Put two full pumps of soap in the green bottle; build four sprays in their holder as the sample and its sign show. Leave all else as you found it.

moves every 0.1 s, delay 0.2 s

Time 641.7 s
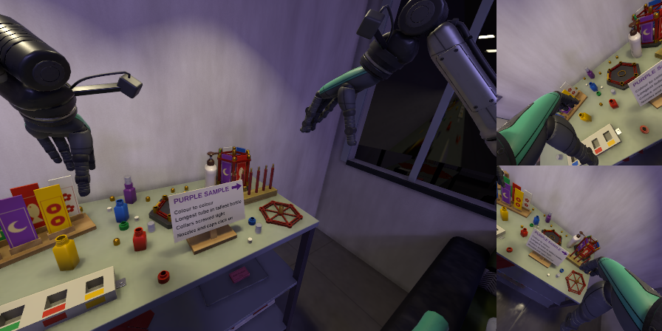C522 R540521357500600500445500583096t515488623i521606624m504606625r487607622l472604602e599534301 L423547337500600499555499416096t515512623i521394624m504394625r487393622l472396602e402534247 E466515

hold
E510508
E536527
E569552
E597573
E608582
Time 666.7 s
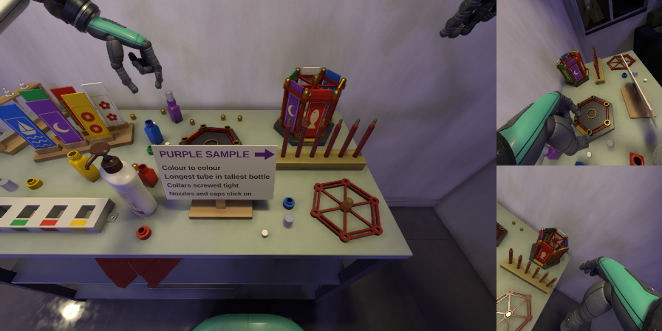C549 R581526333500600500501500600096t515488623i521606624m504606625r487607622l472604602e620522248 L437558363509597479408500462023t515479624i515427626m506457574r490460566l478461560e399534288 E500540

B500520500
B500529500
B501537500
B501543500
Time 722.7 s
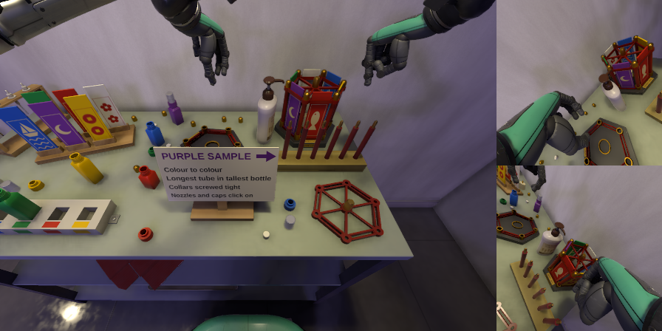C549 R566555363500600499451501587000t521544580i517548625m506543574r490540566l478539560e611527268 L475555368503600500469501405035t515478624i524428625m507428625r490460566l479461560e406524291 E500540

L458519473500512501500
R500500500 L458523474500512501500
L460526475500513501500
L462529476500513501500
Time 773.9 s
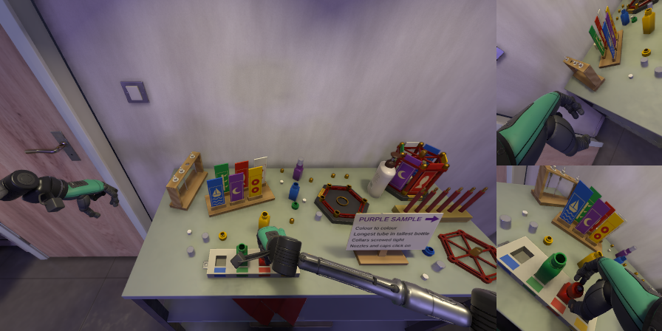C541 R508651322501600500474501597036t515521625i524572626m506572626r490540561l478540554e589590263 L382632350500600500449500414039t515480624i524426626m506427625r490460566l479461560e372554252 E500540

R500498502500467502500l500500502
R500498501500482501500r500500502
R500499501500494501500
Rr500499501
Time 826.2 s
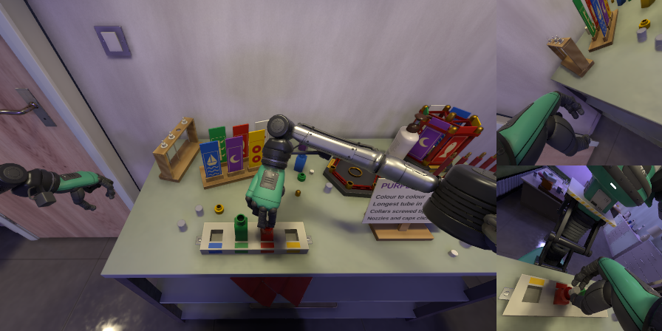C545 R509611316499600496466496406013t515532625i525559626m506560625r490543556l478541551e579561291 L382630343500600500449500414039t515480624i524426626m506427625r490460566l479461560e373561243 E500540

Ri499504499r500498506l500499504
Rr500499504l501499503
Rl500500502
Rr500500502
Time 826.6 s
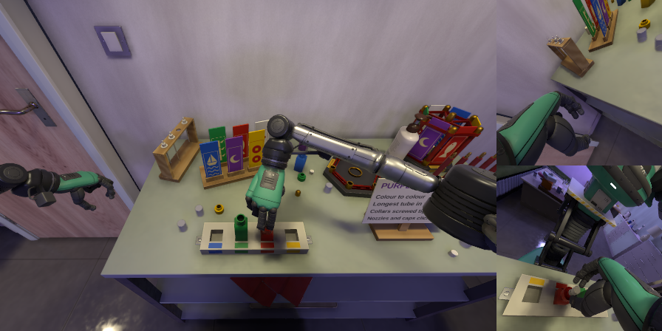C545 R509611316499600496466496406022t515528625i524565625m506565625r490540562l478540556e579561291 L382630343500600500449500414039t515480624i524426626m506427625r490460566l479461560e373561243 E500540

R500497500r500500502l500500502
R500492500r500500502
R500488500r500500502l501500502
R500487500r500500502
R500490499
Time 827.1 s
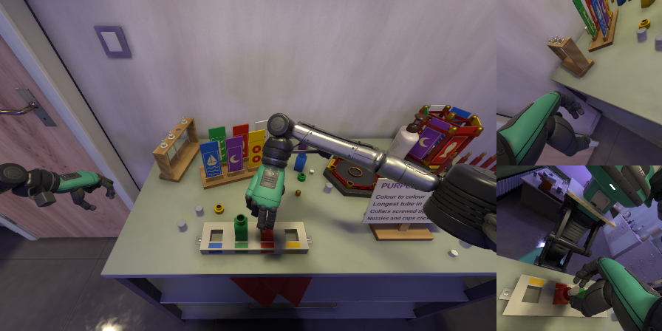C545 R509609316499600496466496406022t515528625i523565625m506565625r490540564l478540557e579561291 L382630343500600500449500414039t515480624i524426626m506427625r490460566l479461560e373561243 E500540

Rl500500501
hold
hold
Rt504502500i501504501m500501500
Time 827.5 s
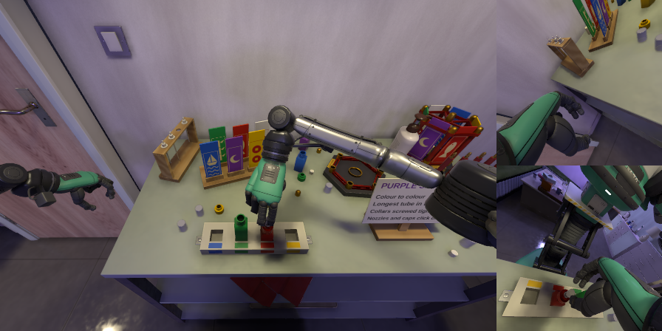C545 R509606316499600496466496406022t515528625i523565625m506565625r490540566l478539559e579559292 L382630343500600500449500414039t515480624i524426626m506427625r490460566l479461560e373561243 E500540

Rt527514497i502522501m501512503r500499505l500500501
Rt546533485i503554491m501545503r498509535l500500516
Rt546550468i502565477m499564493r494551554l493522540
Rt522557457i500549476m498569476r493595532l481565537
Rt497547462i500525482m498543477r493595497l479577513
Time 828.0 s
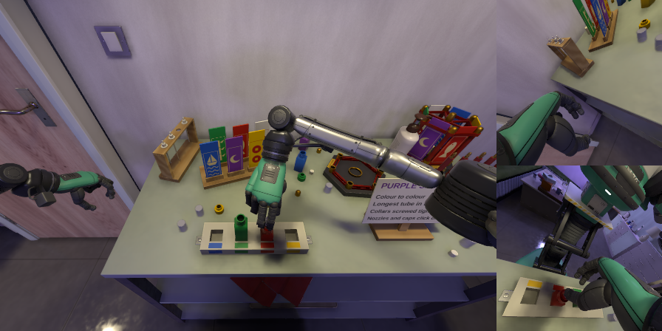C545 R509606316499600496466496406035t552547618i526602624m507593631r490541587l479538569e579559292 L382630343500600500449500414039t515480624i524426626m506427625r490460566l479461560e373561243 E500540

Rt487528477i500509492r498559477l486559489
Rt493510492i501507493m499509492l496526483
Rt494503500m499505495r500506495l502510491
R501503497497500501500l502505495
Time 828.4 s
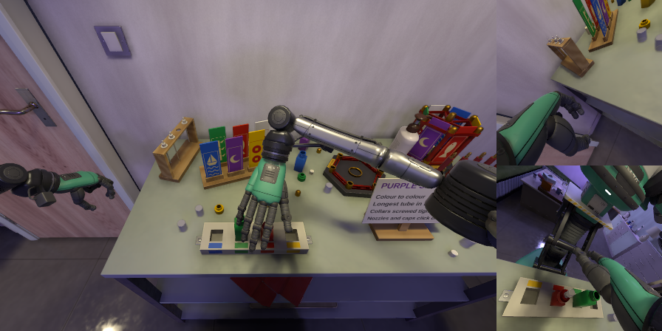C545 R509606316499600496466496406027t560602575i526639601m505649607r482642600l459616592e579559292 L382630343500600500449500414039t515480624i524426626m506427625r490460566l479461560e373561243 E500540

R501508492493500503500t496502499i500501499m500502497
R500513486489500504500m500503497r500500499l500501499
R500517481485500505500r501500500
R501519478483500506500
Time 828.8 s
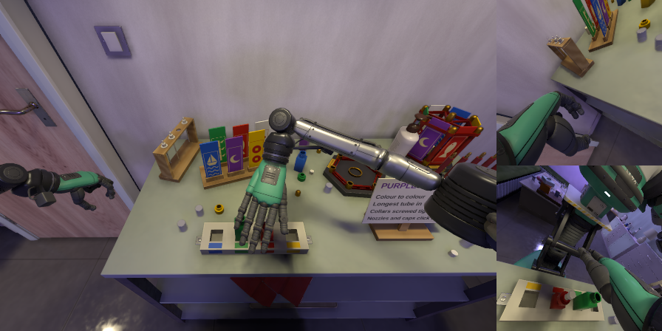C545 R509608313496599489466489407029t556604575i527644597m504651605r482645598l460623585e579562291 L382630343500600500449500414039t515480624i524426626m506427625r490460566l479461560e373561243 E500540

R501520478483500507500m500501498
R500523480485501506500m500500499r500499500
R500528482487500505500m500499500e495516493
R500529487491500503500
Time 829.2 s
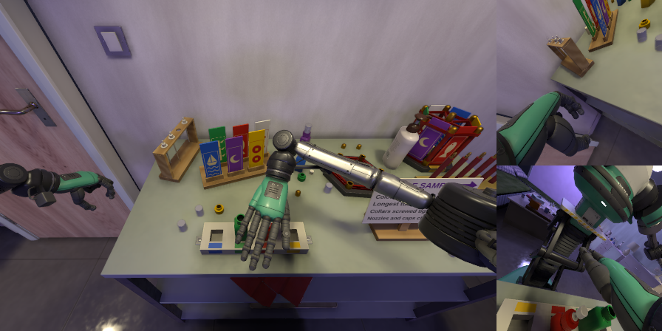C545 R509615305488594469468467411030t555604574i527644597m504654602r483645597l460623585e578569288 L382630343500600500449500414039t515480624i524426626m506427625r490460566l479461560e373561243 E500540

R500525494496500501500
R500517498499500500500
R500508499
hold
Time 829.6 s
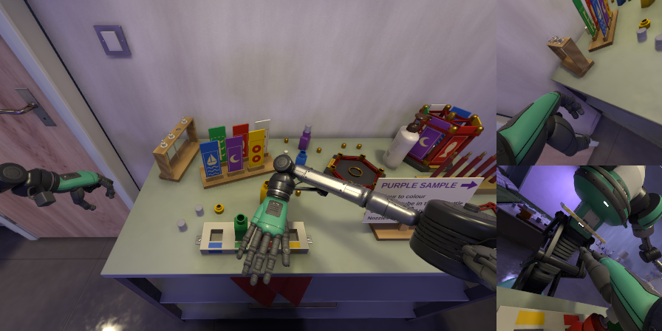C545 R508627299484588456470453417029t555604574i527644597m504653602r483644597l460623585e575575285 L382629343500600500449500414039t515480624i524426626m506427625r490460566l479461560e373561243 E500540

hold
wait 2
R500501500
R500503500
R500505500
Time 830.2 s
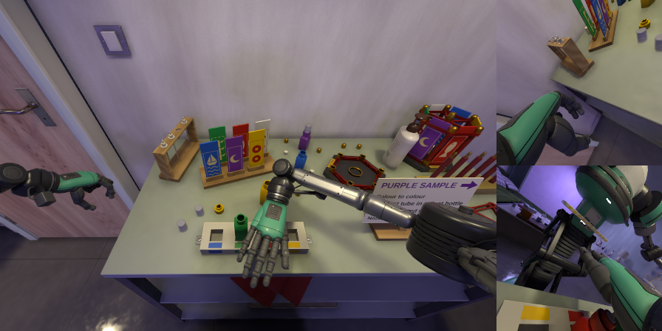C545 R508628298484588456469453417029t555604574i527644597m504653602r483644597l460623585e575575285 L382629343500600500449500414039t515480624i524426626m506427625r490460566l479461560e373561243 E500540

R501506500
R501506500
R500507500
R500508499
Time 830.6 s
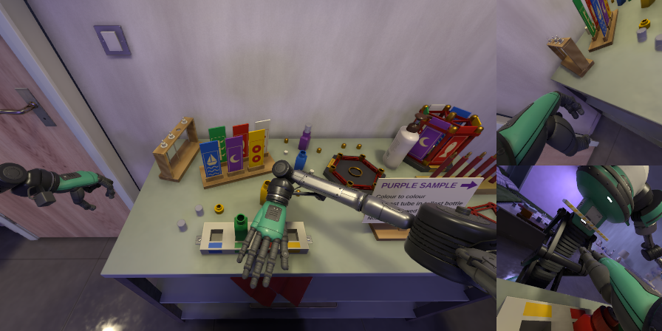C545 R508630299484588456470453417029t555604574i527644597m504653602r483644597l460623585e574576285 L382629343500600500449500414039t515480624i524426626m506427625r490460566l479461560e373561243 E500540

R501509499
R501511499498500500500
R501512499
R501513498
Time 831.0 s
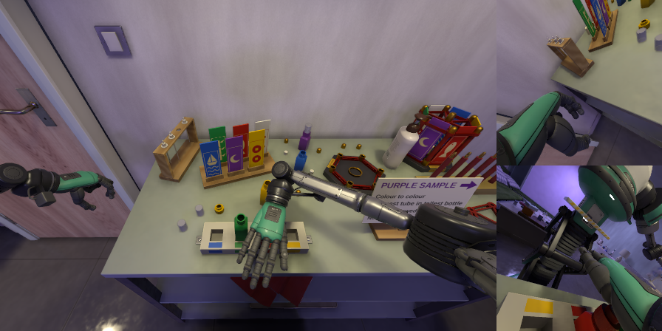C545 R508631299484589458470455416029t555604574i527644597m504653602r483644597l460623585e574576285 L382629343500600500449500414039t515480624i524426626m506427625r490460566l479461560e373561243 E500540

R501514498
R501513498
R501515497
R500500501499500500500
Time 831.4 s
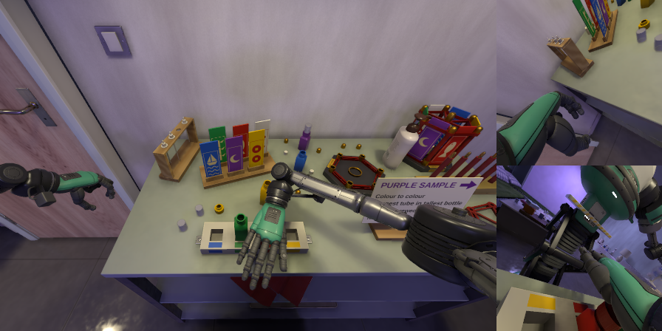C545 R508633300483590460470457415029t555604574i527644597m504653602r483644597l460623585e574576285 L382629343500600500449500414039t515480624i524426626m506427625r490460566l479461560e373561244 E500540

hold
hold
hold
hold
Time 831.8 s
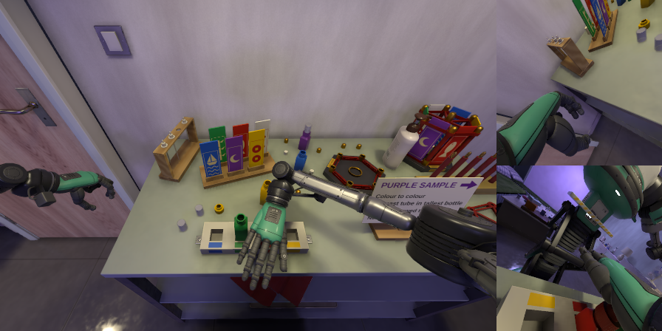C545 R508632300483591462470458414029t555604574i527644597m504653602r483644597l460623585e574576284 L382629343500600500449500414039t515480624i524426626m506427625r490460566l479461560e373561243 E500540

hold
R501488499
R502473499500500499500
R502461506505500497500
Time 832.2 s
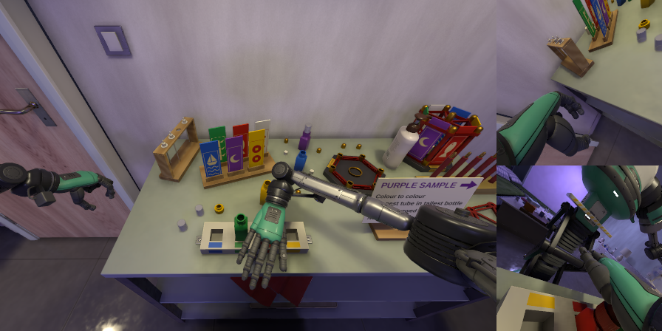C545 R508632300483590461470457415029t555604574i527644597m504653602r483644597l460623585e575576285 L382629343500600500449500414039t515480624i524426626m506427625r490460566l479461560e373561243 E500540

R501458513510500495500e511477509
R500461518514500494500
R500467521515500493500
R500471522515500493500
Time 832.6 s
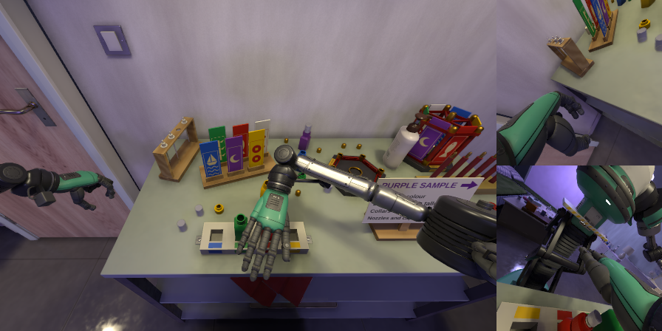C545 R509616304488595471468468411029t555604574i527644597m504653602r483644597l460623585e580568287 L382629343500600500449500414039t515480624i524426626m506427625r490460566l479461560e373561243 E500540

R499473521515500493500
R500478517512500494500
R500484512509500496500
R500492506
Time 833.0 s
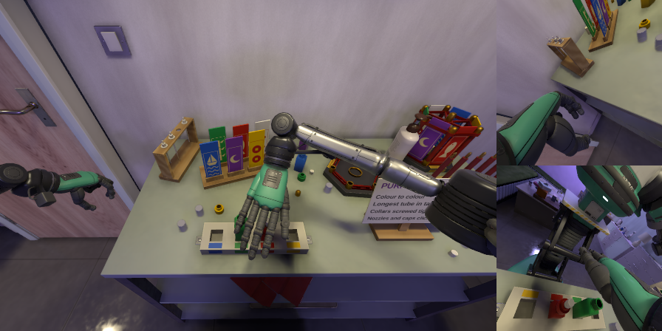C545 R509605313498600493466492406029t555604574i527644597m504653602r483644597l460623585e579560291 L382630343500600500449500414039t515480624i524426626m506427625r490460566l479461560e373561243 E500540

R500497502
hold
hold
hold
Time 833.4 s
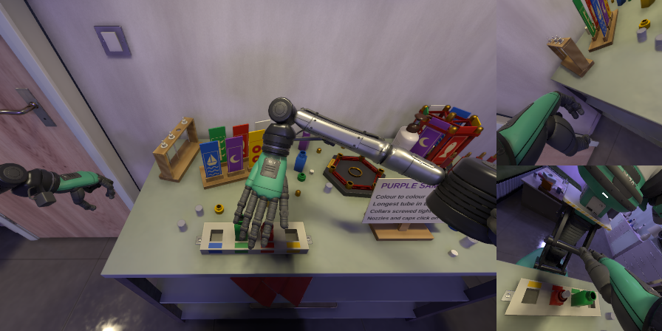C545 R509602316500600498466498406029t555604574i527644597m504653602r483644597l460623585e579558292 L382630343500600500449500414039t515480624i524426626m506427625r490460566l479461560e373561243 E500540

Rt511492505i499495506m500498503r500499502
Rt523467521i498484516m501487512r501476518l501492508
Rt514437539i498472522m502474519r504426518l506457519
Rt480414545i498473519m502461519r507401483l515424501
Rt442413531i498477513m501466512r506423454l517429471
Ri499487506r504467454l507458460
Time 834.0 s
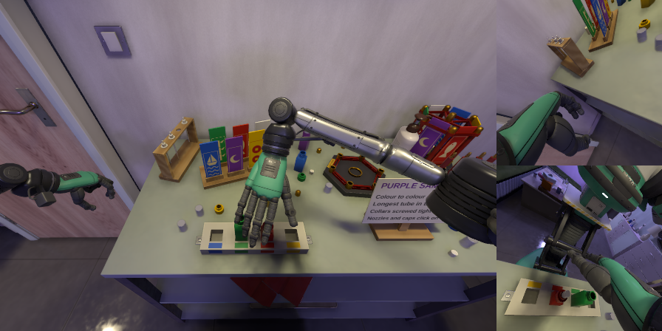C545 R509602316500600498466498406051t576563602i525623615m505634617r485595620l465597602e579558292 L382630343500600500449500414039t515480624i524426626m506427625r490460566l479461560e373561243 E500540

Rt466469499l505489472
Rt487489497r500499493l504499491
R499500500t495502500i500494501m500497500r500500496l501500495
R493499503500505500500t497510501i500488501m500491500r500501497
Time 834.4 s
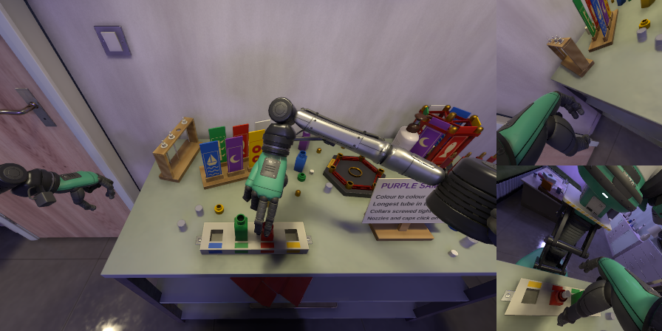C545 R509602316500600498466498406096t519490624i524606624m506607625r490540570l477539564e579558292 L382630343500600500449500414039t515480624i524426626m506427625r490460566l479461560e373561243 E500540

R485498506500510500500t499515501i500485501m500488500r500501498
R479497509501515500500t499512500i500487500m500488500l501500499
R475498510501518500500t500510500i500488500m500488500e491498505
R474500511500519500500t500511500i500488500m500488500
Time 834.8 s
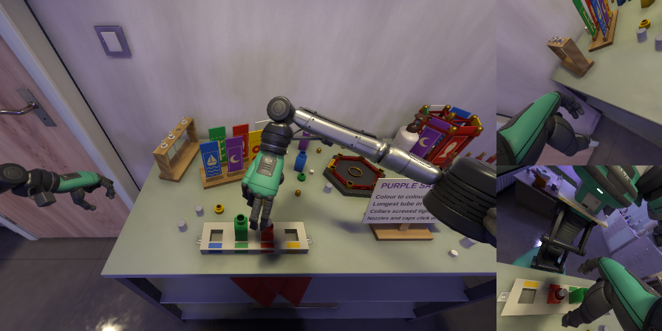C545 R505601318500600498456498410078t515501625i524592625m506597625r490540566l478539560e577559293 L382630343500600500449500414039t515480624i524426626m506427625r490460566l479461560e373561243 E500540

R474501511500519500500t500513500i500488500m500488500
R474502511501519500500t500511500i500494500m500488500
R474504511501519500500t500508500i500495500m500489500
R475506510501519500500t500502500i500497500m500495500
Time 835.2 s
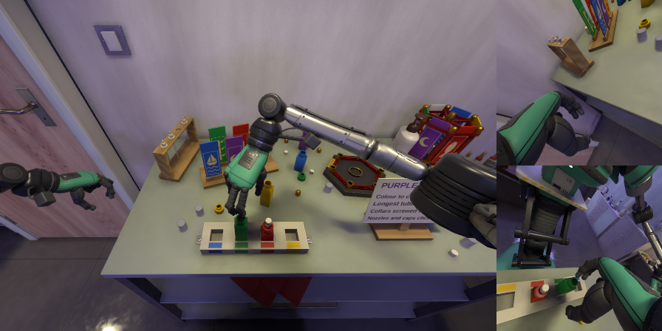C545 R494601323500600498433499426050t515515625i524577625m506582625r490540566l479539560e572559295 L382629343500600500449500414039t515480624i524426626m506427625r490460566l479461560e373561243 E500540

R475508510501519500500t500499500i500499500m501500500
R475509511501519500500t500504499i500497500m500498500r500500499l500500499
R475510511501518501500t500502500i500499500m500498500r500500499l500500499
R476511510501518501500t500504500i500498500e491502501
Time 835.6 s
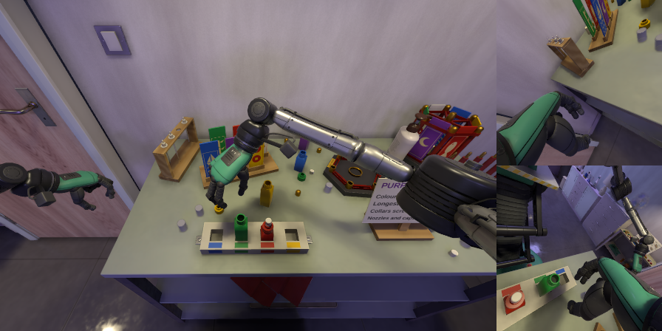C545 R483604327500600499415500447041t515518625i524574625m506576625r490540566l479539560e567561295 L382629343500600500449500414039t515480624i524426626m506427625r490460566l479461560e373561243 E500540

R476512509501519500500t500499500i500501500r500500501l500500501e491501501
R477513510501519500500t500499500r500500501l500500501e490503501
R478515510501519500500i500501500
R479517509501519500500
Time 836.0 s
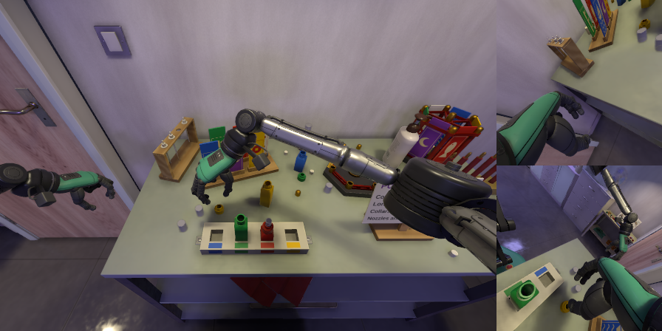C545 R472609332500600499404500473037t515521624i524573625m506573625r490540566l479539560e563562296 L382630343500600500449500414039t515480624i524426626m506427625r490460566l479461560e373561243 E500540

R479518509501519500500
R480518508501519500500
R481518507501517500500
R486520506501513500500
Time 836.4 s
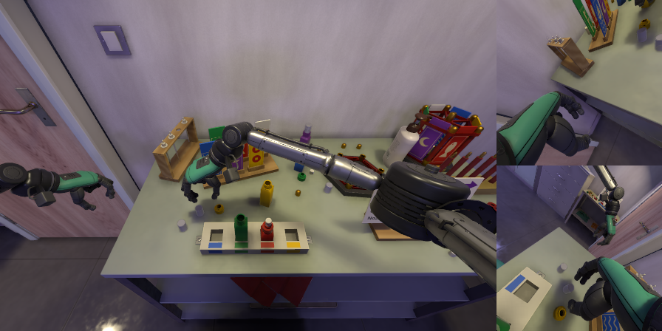C545 R464615336500600499400500497038t515520624i524574625m506573625r490540566l479539560e559563296 L382629343500600500449500414039t515480624i524426626m506427625r490460566l479461560e373561243 E500540

R492521503501508500500
R497513501
R500504500
hold
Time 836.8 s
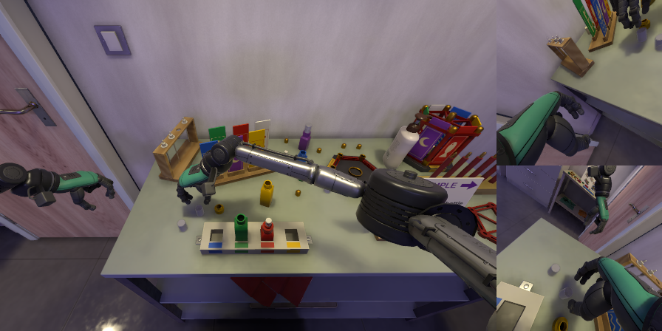C545 R457624338500600500401500517038t515520624i524574625m506573625r490540566l479539560e554567295 L382629343500600500449500414039t515480624i524426626m506427625r490460566l479461560e373561243 E500540

hold
R500510499t500503500i500497500m500497500
R500519498499501499500t500504500i500498500m500498500r500500499l500500499
R500521498t501508498i500496499m500497499r500500497l501500497
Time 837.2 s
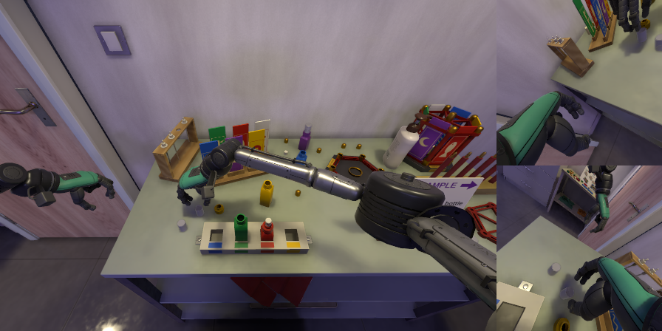C545 R457625338500600501401500517038t515520624i524574625m506573625r490540566l479539560e553568294 L382629343500600500449500414039t515480624i524426626m506427625r490460566l479461560e373561243 E500540

R500516499500500500500t500502500i500499500m500499500r500500499l501500500
R501509499t500499500i500499500r500500501l500500501
hold
hold
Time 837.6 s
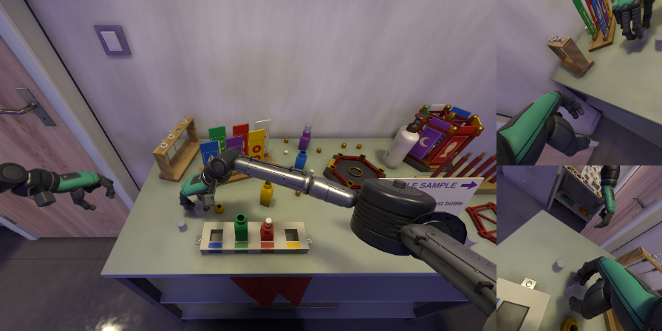C545 R457633338501600499402501518029t516526624i524570625m506570625r490540565l479539559e552570293 L382629343500600500449500414039t515480624i524426626m506427625r490460566l479461560e373561243 E500540

hold
Rt500504500i500496500m500495500
R500499501
Rt500504500i500495500m500495500
Rt500504500i500495500m500495500
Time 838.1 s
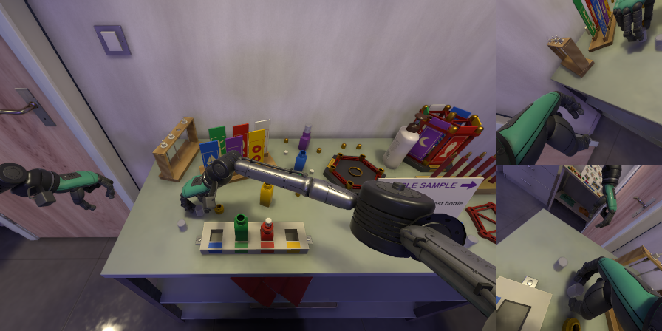C545 R458633338500600500402500518028t515525624i524568625m506568625r490540566l478539560e552570293 L382629343500600500449500414039t515480624i524426626m506427625r490460566l479461560e373561243 E500540

R499500500i500495500m500495500
Rt500503500i500495500m500495500e500497502
Rt500499500i500495500m500499500
Rt500505499i500499499m500498499l501500499
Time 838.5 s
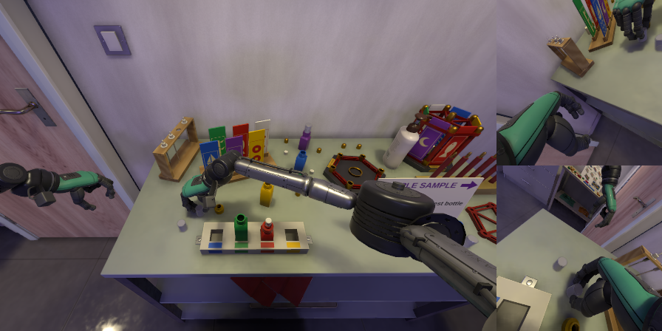C545 R457633338500600500402500518019t515529624i524563625m506562626r490540566l478539560e552570293 L382629343500600500449500414039t515480624i524426626m506427625r490460566l479461560e373561243 E500540

Rt501514496i499496498m500495497r500500497l501501498
Rt502520494i499494497m500492496l501500497
Ri499492497r500500497
Ri498491497m500491496r500500497l501500497
